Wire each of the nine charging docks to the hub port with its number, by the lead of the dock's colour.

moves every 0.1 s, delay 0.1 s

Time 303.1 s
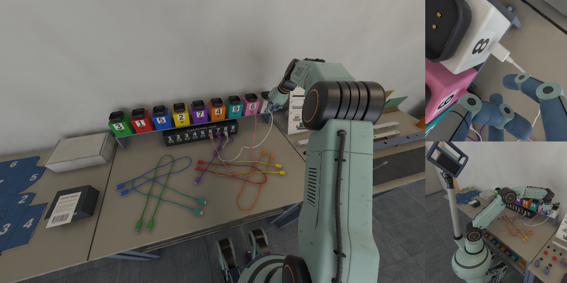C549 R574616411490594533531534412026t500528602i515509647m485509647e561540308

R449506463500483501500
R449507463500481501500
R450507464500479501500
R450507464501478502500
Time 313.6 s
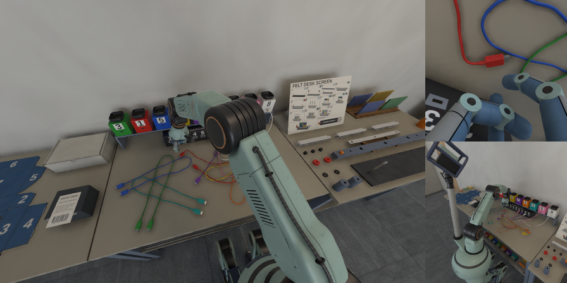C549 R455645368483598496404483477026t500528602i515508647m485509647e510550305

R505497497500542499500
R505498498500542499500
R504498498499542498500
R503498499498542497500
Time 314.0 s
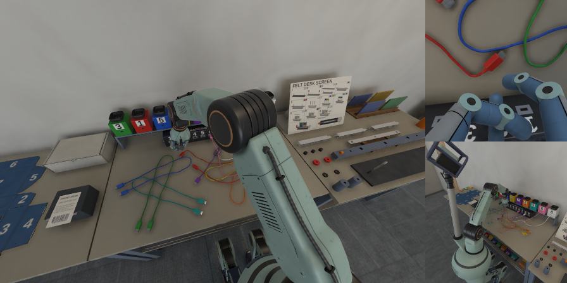C549 R457644368485599506409484538026t500528602i515508647m485509647e512543301

R502498499498542497500
R502499500497543497500
R503499500496543498500
R503499501495542498500
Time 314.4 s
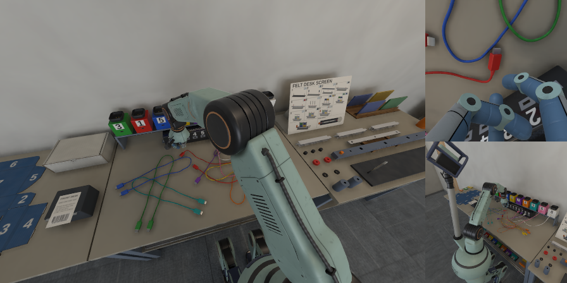C549 R458643367495599509449489585026t500528602i515508647m485509647e510544300

R503499501494541499500
R503499502493542500500
R504499503493542501500
R505499503493541502500
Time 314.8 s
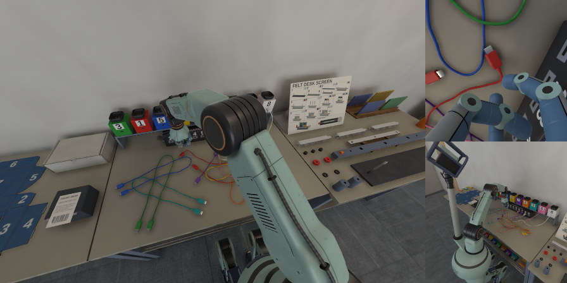C549 R460642368500600502510498600026t500528602i515508647m485509647e509548302

R506501503492541503500
R506502503492541505500
R507503504492541508500
R508504503492539510500
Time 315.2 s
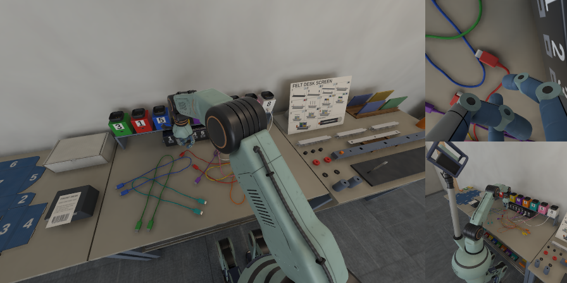C549 R462643369493599492565511575026t500528602i515508647m485509647e511550306

R508509503490531515500
R506513502491523518500
R504509502495512512500
R502503501498504505500
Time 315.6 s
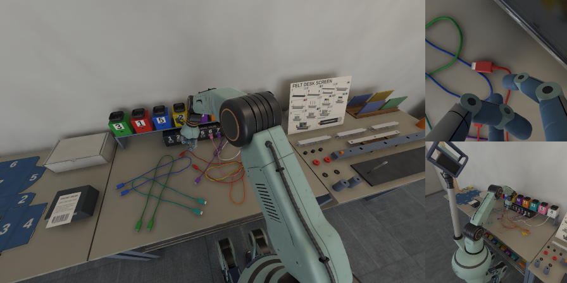C549 R464646370468594487587535534026t500528602i515508647m485509647e519548308

R500500500
hold
R498501500
R491508500
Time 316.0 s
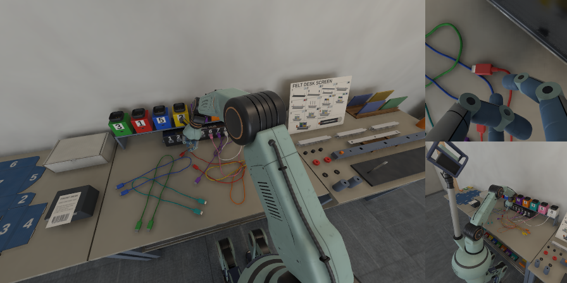C549 R465647370463592487587539530026t500528602i515508647m485509647e520548309

R485516500
R487517499
R493514497501500500500
R498510498
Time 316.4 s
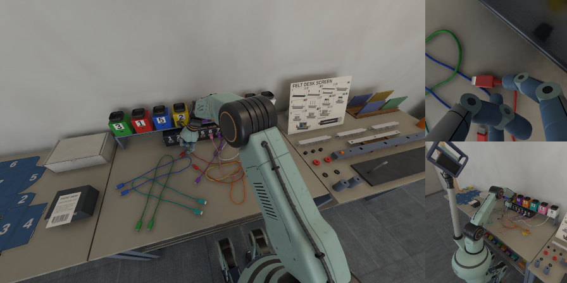C549 R460652370463592487587539530026t500528602i515508647m485509647e517553310

R500507499
R503503497
R506501494
R507501493i500501501
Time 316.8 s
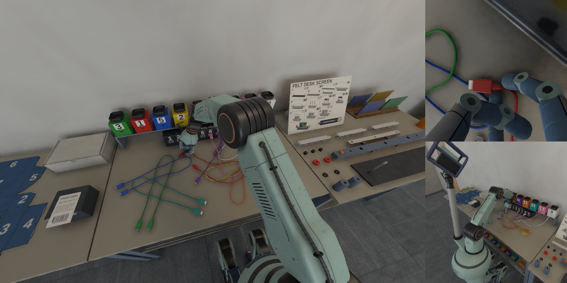C549 R460655369463592487587539531025t500528602i515508646m486508646e517553311

R506501494i500502501m498502501
R504501496i500503501
Ri499505501m497503502
Ri499506501m496503502
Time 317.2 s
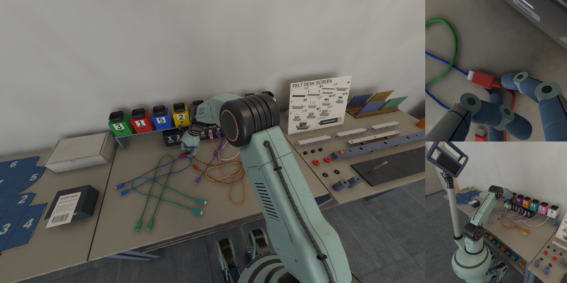C549 R462655367463592488587539531025t500528602i515507647m486508646e518550309

Rm496504502
Ri501506501
hold
hold
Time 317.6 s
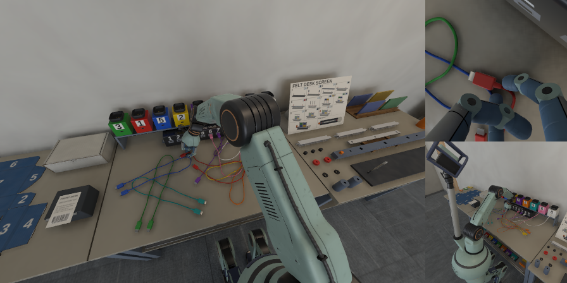C549 R462655366463592488587539531026t500528602i514509647m485509647e518550309

hold
R499502500499492500500
R498502500499484501500
R498503499499481501500
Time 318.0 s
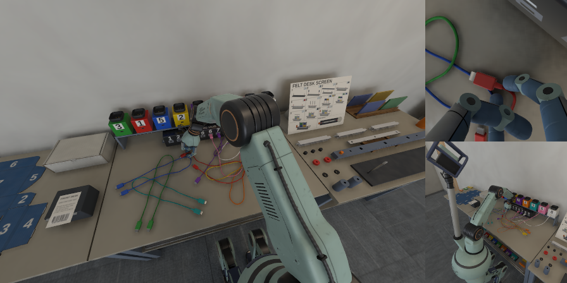C549 R462655366464592486585539534027t500528602i514511647m484509647e518551310

R498503499498482501500
R498504499498488500500i504493501m503499499
R499505499i507489500m504497498
Ri509487501m505497498
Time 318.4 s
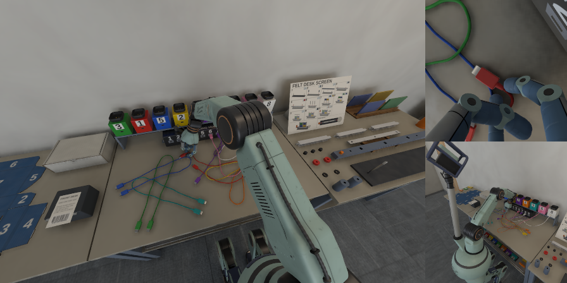C549 R462655366467591476575541553026t500528602i513511646m484509647e516557313

Ri507493501m504499499
Ri500503501m501502501
Ri493513500m497505503
Ri484509500m510497498
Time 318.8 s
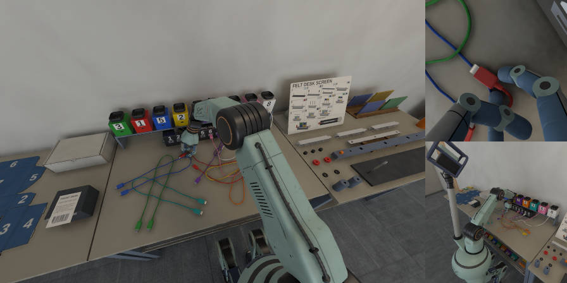C549 R462656366468591475574541553025t500528602i521499647m489506645e516557313

Ri473500488m519491490
R500503500500500500500i473497485
R500502500i474496483
Ri474497483
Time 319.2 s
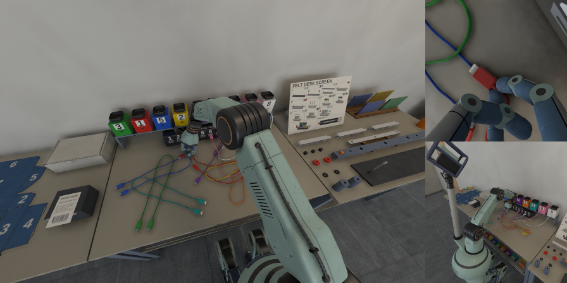C549 R461656366467591476574541553014t500528602i508504644m492503645e516557313

Ri475497483
Ri475497482
Ri476495482
Ri477494482
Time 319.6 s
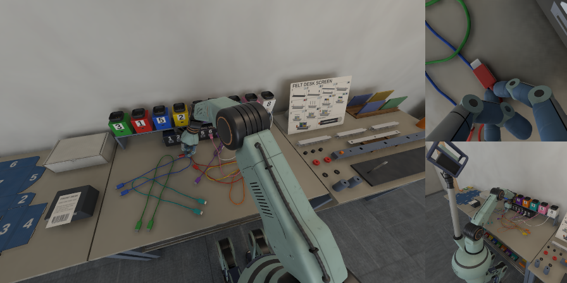C549 R461656366467591476574541553013t500528602i503504642m489499645e516558313

hold
hold
hold
R501485499500498500500
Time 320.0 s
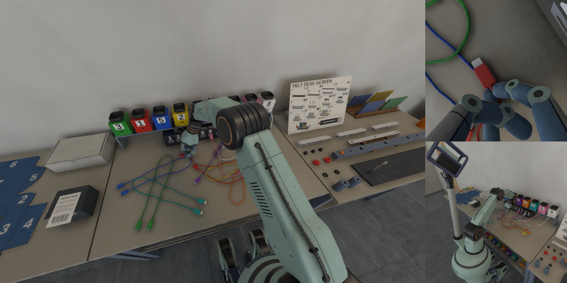C549 R461656366467591476574541553013t500528602i502503641m488498645e516558313

R503471498501494501500
R505472498502481502500
R507481497502468502500
R507487497502461503500
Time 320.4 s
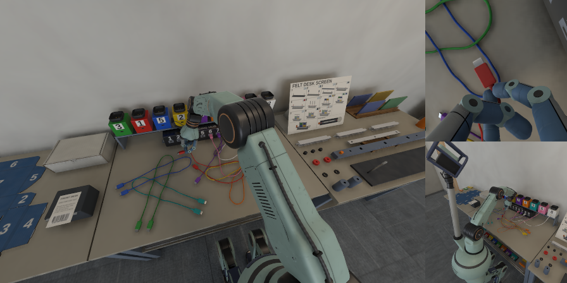C549 R463646365471591472561540568013t500528602i502503641m488498645e517554312

R508489497502460503500
R509491497502460504500
R509493496501460504500
R509494497500460504500
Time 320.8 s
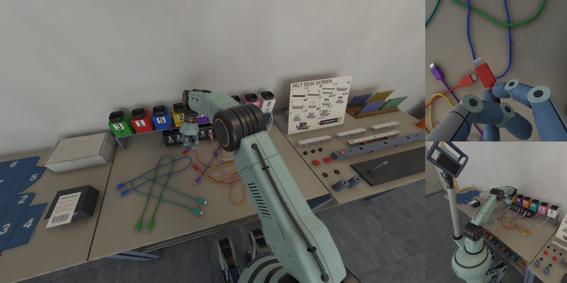C549 R467641363486591462510539591013t500528602i502503641m488498645e514559313

R508495497500460504500
R508495496499460504500
R508496496498461504500
R508496497498460504500
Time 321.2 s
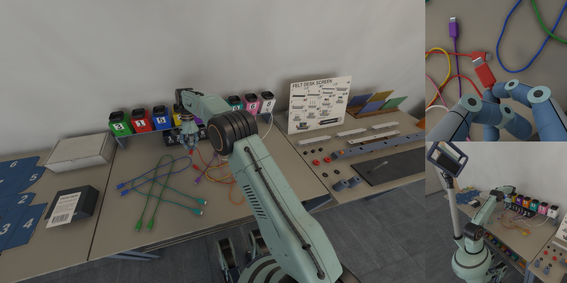C549 R472639361505591459454539580013t500528602i502503641m488498645e511564313

R507496497498460503500
R507496497497460503500
R507496497496461503500
R507497497496460502500
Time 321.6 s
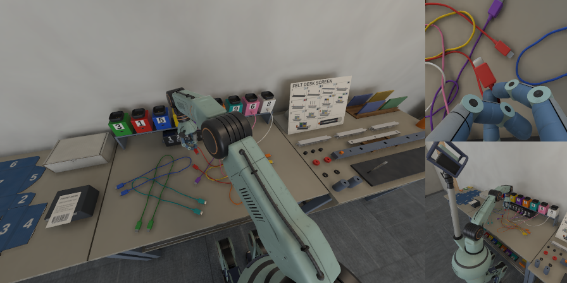C549 R475637360523590464415537538013t500528602i502503641m488498645e507564312

R506497496496460501500
R506497495496460501500
R505497495496460500500
R502499494496460499500
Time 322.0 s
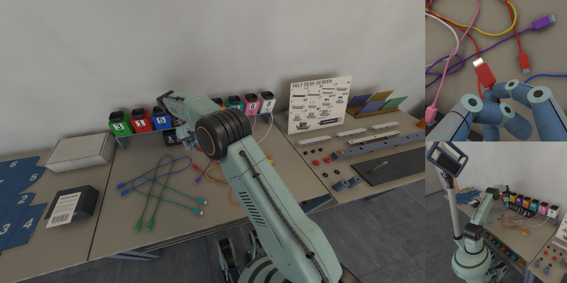C549 R479636359539589478408536481013t500528602i502503641m488498645e505558307

R496500493495461499500
R492501495495460498500
R489502497496460498500
R488502497497460498500
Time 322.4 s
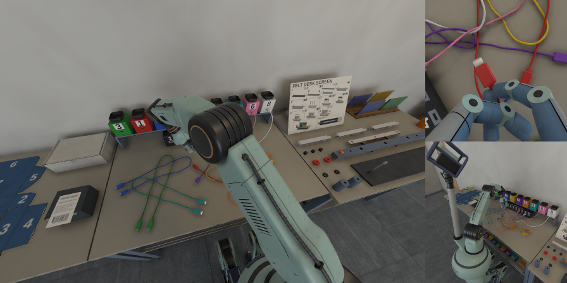C549 R477636357548587499437534431013t500528602i502503641m488498645e502550300

R488502497497460497500
R488502498497460496500
R488502498498461496500
R487503497499461497500
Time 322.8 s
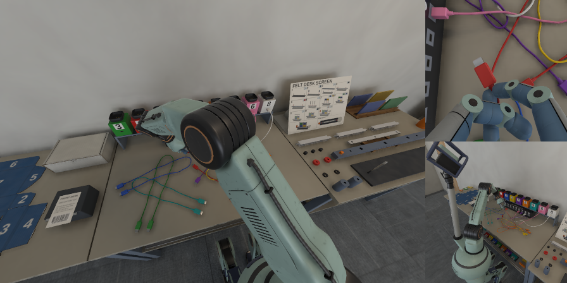C549 R472637357546586524489532406013t500528602i501503641m488498645e501544293

R487504497499460496500
R486504497500460496500
R484504497500462497500
R475507498500470497500
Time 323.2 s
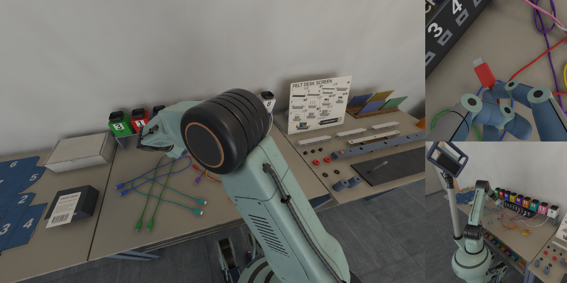C549 R465639357530583546546530417013t500528602i501503641m487498645e503536287

R464512502501478498500
R458516510501488499500
R461517518
R472515523
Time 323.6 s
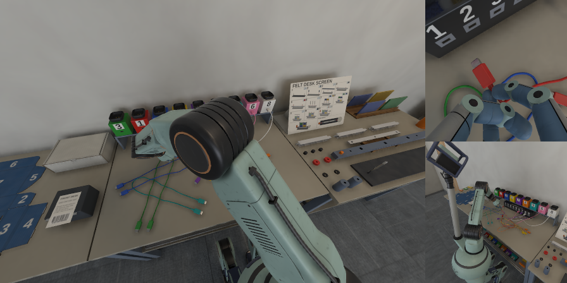C549 R450644360519582554568528432014t500528602i500503640m487498645e498540287

R485510523500500501500
R494505515
hold
hold
